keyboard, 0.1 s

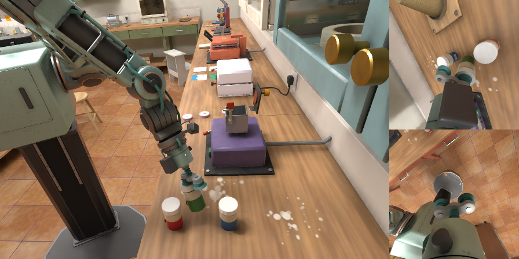R -410 82 397, 3 100 1, -36 2 -93, 40. L -37 414 402, 37 84 -39, -58 54 61, 0. Camera 533, -5 53 84, 100 9 0

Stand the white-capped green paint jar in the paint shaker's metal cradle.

L> r3 w1
